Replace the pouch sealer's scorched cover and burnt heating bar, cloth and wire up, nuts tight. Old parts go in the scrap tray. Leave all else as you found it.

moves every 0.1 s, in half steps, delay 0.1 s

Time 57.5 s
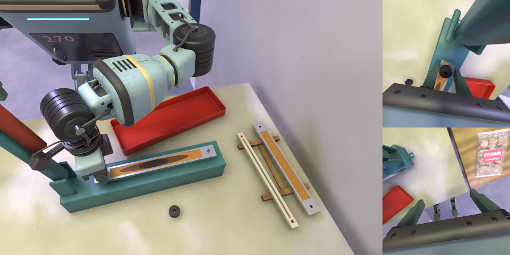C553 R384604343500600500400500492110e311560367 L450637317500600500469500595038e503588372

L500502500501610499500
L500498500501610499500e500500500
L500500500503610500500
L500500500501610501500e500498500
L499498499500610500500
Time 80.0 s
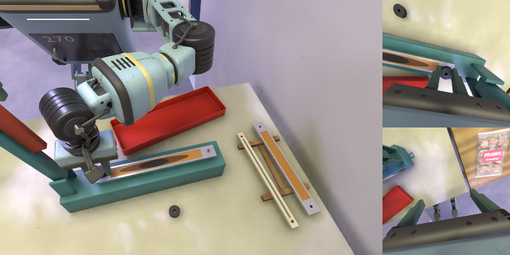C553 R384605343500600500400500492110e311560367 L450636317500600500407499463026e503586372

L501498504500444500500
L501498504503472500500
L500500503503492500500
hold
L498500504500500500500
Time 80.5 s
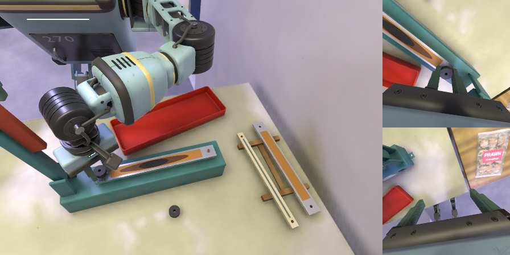C553 R384605343500600500400500492110e311560367 L450636317500600500426500433026e503586372

hold
hold
L500490503501512499500
L501480501501522499500
L517474489500530500500
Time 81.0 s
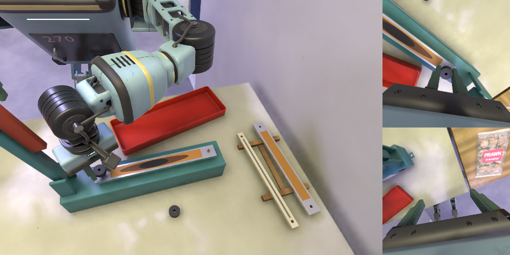C553 R384605343500600500400500492110e311560367 L450635317500600500423500437026e503585372

L535476475501536501500
L556484458501538501500
L572494445501540499500e496498498
L579500441500540497500e490498495
L578504443499538499500e487500495
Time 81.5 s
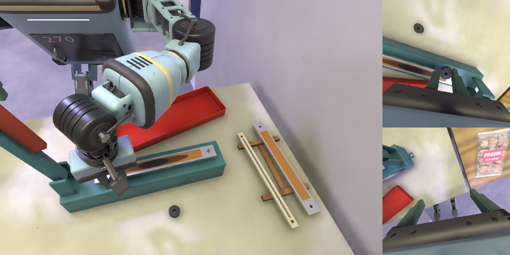C553 R384605343500600500400500492110e311561367 L464631307500600501406500466026e503584372

L569522448499538499500
L556548458499540499500
L533576474500540500500
L513590490500538500500
L503586500499538499500
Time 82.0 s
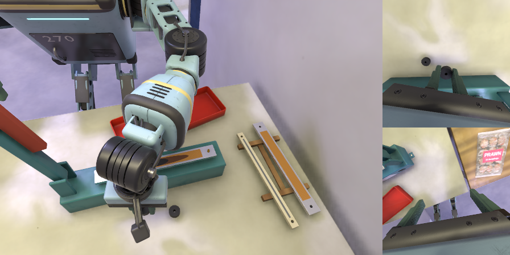C553 R384605343500600500400500492110e311560367 L478643296499600501400499502026e499589370

L499572501499538499500
L499552501500538500500
L500534500500538500500
L500520500500532500500
L500514500500524500500e497500497
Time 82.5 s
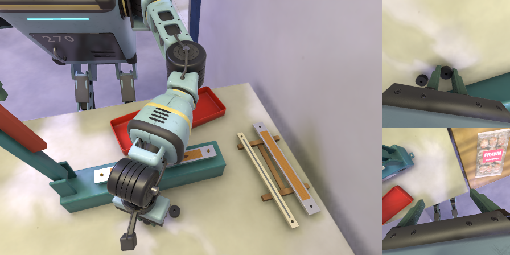C553 R384605343500600500400500492110e311560367 L478658296500600500407500537026e499598370

L500508500500514500500
L500502500
hold
hold
L500502500500500500518
hold
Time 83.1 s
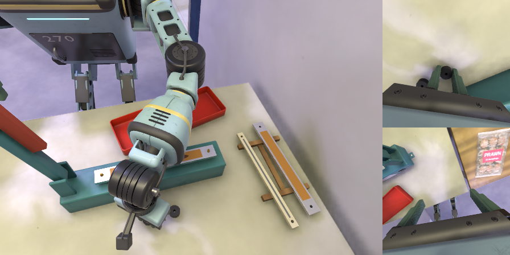C553 R384605343500600500400500492110e311560367 L478659296500600500411500545026e499599370

hold
hold
hold
hold
L500490500501508501500
L500478500501518501500
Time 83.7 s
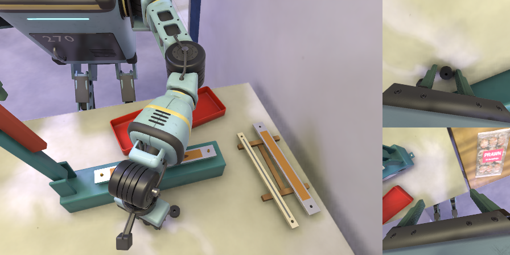C553 R384605343500600500400500492110e311560367 L478659296500600500411500546044e499599370

L500458500500526500500
L500442500501532499500
L500428500500534500500
L500426506500534500500
L505428523500534500500
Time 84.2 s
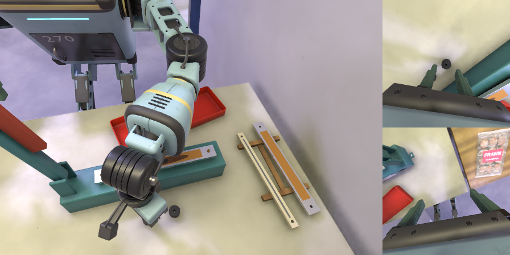C553 R384605343500600500400500492110e311560367 L478645297500600500427500569044e499593370

L506438538501536499504e545464527
L510458557501536499500e560472534
L511476570501534501506
L513492575501534501500
L512498577501532501500
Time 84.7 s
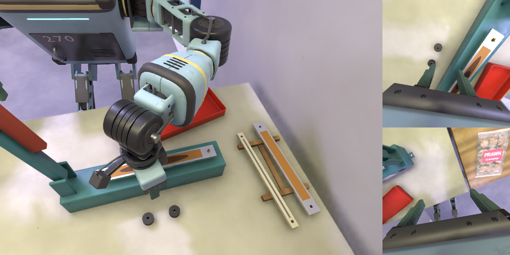C553 R384605343500600500400500492110e311560367 L481632311500600499454501589051e513586378

L511508575501528501500
L508516567501522501500
L506526541503512500500e528506526
L502534514503504500503
L499530501
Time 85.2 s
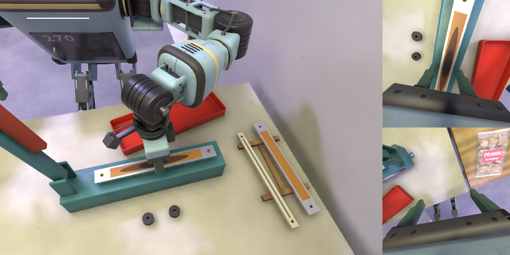C553 R384604343500600500400500492110e311560367 L483636327500600500473500596051e526588389

L500524500
L500510500
hold
hold
L500500500500500500495
hold
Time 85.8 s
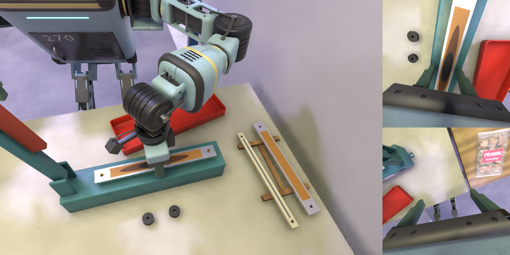C553 R384605343500600500400500492110e311560367 L483640327500600500473500596054e527589389

hold
L500500500500500500495
hold
L500500500500500500495
hold
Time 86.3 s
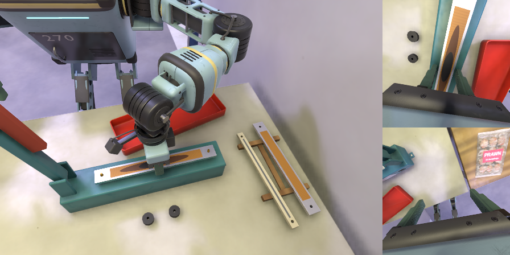C553 R384605343500600500400500492110e311560367 L483640327500600500473500596044e527589389

L500500500500500500495
hold
L500500500500500500495
hold
L500500500500500500495
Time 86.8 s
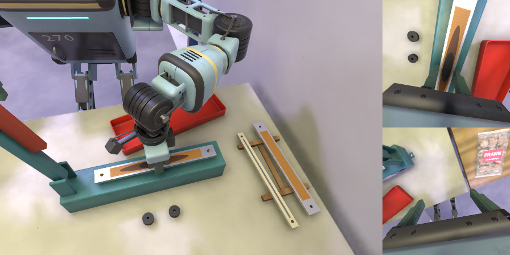C553 R384605343500600500400500492110e311560367 L483640327500600500473500596035e527589389

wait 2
L500490500
L500478500
L500464503
L501458513
L507470545
L513484578500498500500
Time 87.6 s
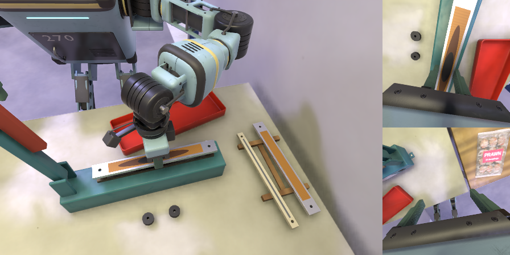C553 R384605343500600500400500492110e311560367 L483634328500600500473500596034e527587389

L517494597500496500500e553496565
L518498601501492501500e552498572
L516498604501488501500e547504576
L517500602501486501500e542508576
L517514600501486501500e539510576
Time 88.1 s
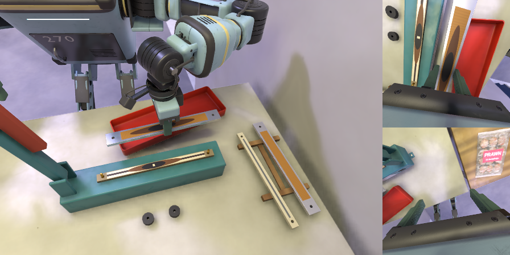C553 R384604343500600500400500492110e311560367 L487632353500600499467501594034e540587407

L516532592503486500500
L510550565501486499500
L505560534500486500500
L501550513501488501500
L501532504501490501500
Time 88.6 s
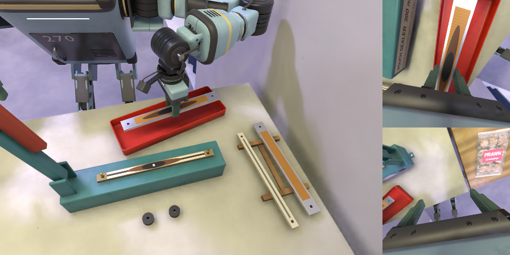C553 R384605343500600500400500492110e311560367 L490642372500600500455500589034e547591423

L500514500
hold
hold
hold
L500508500
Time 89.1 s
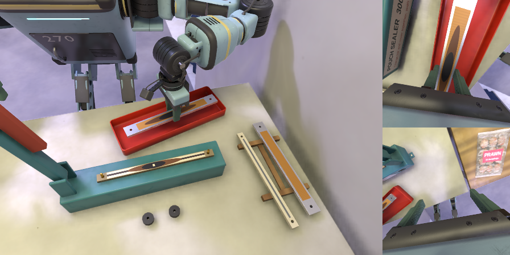C553 R384605343500600500400500492110e311560367 L490647373500600500451500587034e548593424

L500520500
L500534500
L500544500
L500540500
L501530501
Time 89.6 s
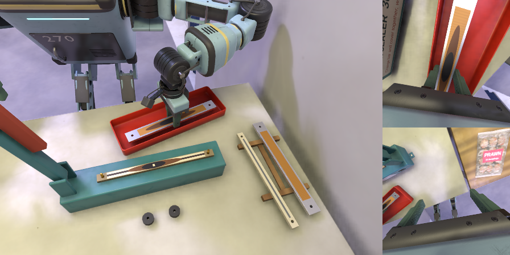C553 R384605343500600500400500492110e311560367 L491655373500600500451499587034e548595424

L499520501
L499514501
L500506500
hold
hold
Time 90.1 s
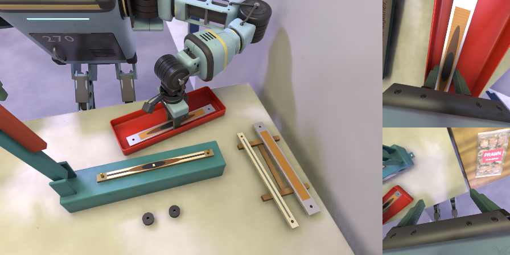C553 R384605343500600500400500492110e311560367 L490659373500600500451500587035e547597423

L500500500500500500510
L500500500500500500507
hold
hold
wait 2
L500488500
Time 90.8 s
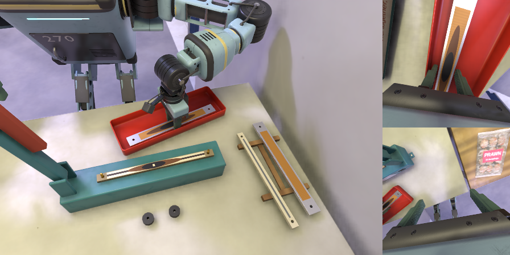C553 R384605343500600500400500492110e311560367 L491659373500600500451500587041e547597423

L500474500
L500452500e500478500
L500430497
L498412486500504500500
L495408472500508500500
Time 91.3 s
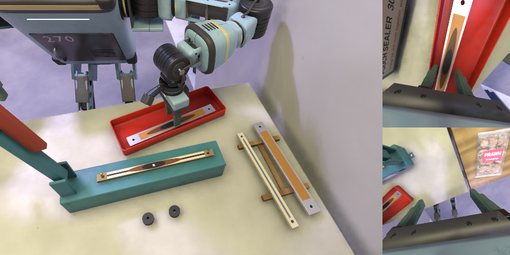C553 R384605343500600500400500492110e311561367 L490649373500600500451500587041e548593424

L490428443500510500500
L487456416500514500497
L483482400500514500500e463484420
L482496396499514499500e455488421
L482502393499514499500e453490421
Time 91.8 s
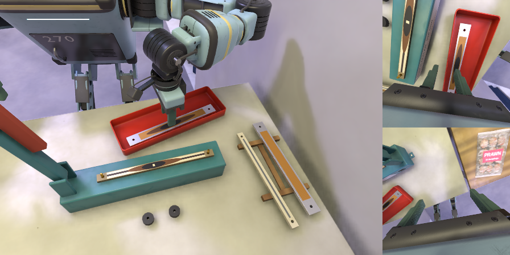C553 R384605343500600500400500492110e311560367 L488632356499600501460499592038e541587409

L483506395499514499500
L484512402499512499500
L487522416499510499500
L493538449
L499544482497502500500
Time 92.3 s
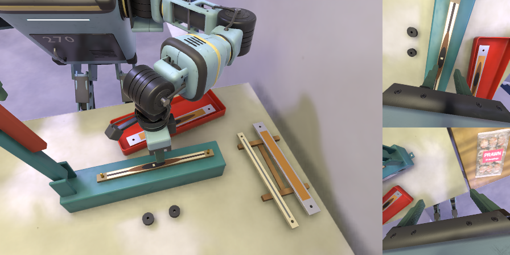C553 R384605343500600500400500492110e311561367 L483634329500600501472499596038e528587390

L501538499
L500526500
L500514500
hold
hold
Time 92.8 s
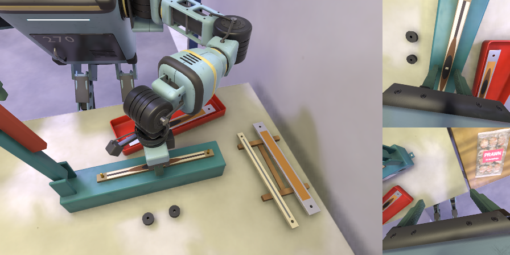C553 R384605343500600500400500492110e311561367 L483642327500600500473500596038e527591389

L500500500500500500495
hold
L500500500500500500495
hold
L500500500500500500495
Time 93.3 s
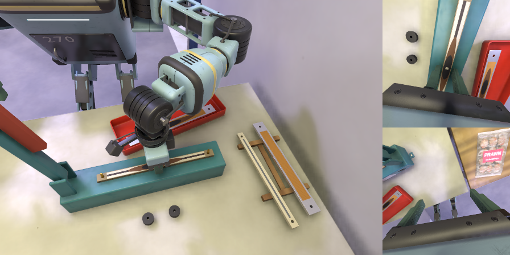C553 R384605343500600500400500492110e311561367 L483642327500600500473500596029e527591389

hold
L500500500500500500495
hold
L500500500500500500495
hold
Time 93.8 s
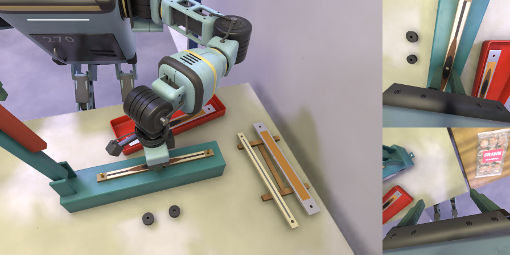C553 R384605343500600500400500492110e311561367 L483642326500600500473500596019e527591389

L500500500500500500495
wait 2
L500492500
L500482500
L500472500
L501466501e500478503
L501462513
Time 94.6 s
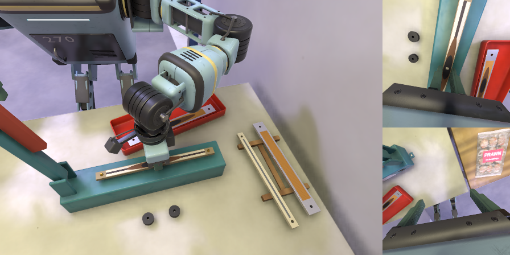C553 R384605343500600500400500492110e311561367 L483639327500600500473500596019e527590389

L499462528
L503478558
L503490582501500501500
L503498596501496501500
L503498599501494501500
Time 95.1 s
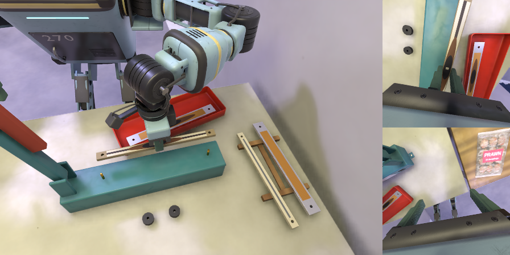C553 R384605343500600500400500492110e311560367 L483632338500600499473501596019e533587396

L503498599501492501500e539498559
L503500599503488500500e534498562
L501500600503488500500e532502563
L503502599500488500500e529506563
L503518593500488500500e525510564
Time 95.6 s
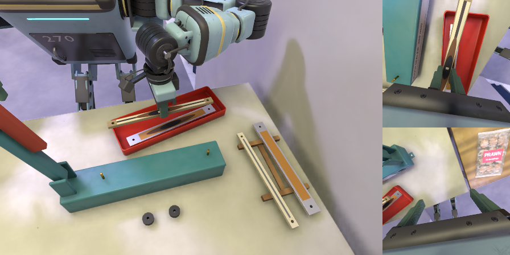C553 R384605343500600500400500492110e311560367 L484632365500600500464500593019e543587413

L503536582501488501500
L500552555501488501500
L499558528503488500500
L500546511503490500500
L500528503500492500500
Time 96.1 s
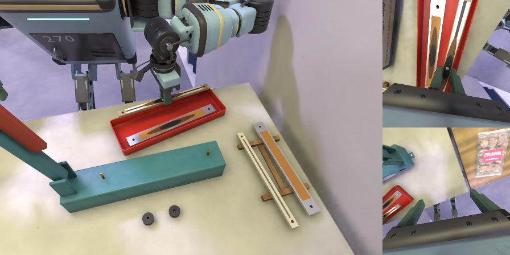C553 R384604343500600500400500492110e311560367 L484643383500600500454500589019e548592425

L500512500
hold
hold
L501508499
L501520499
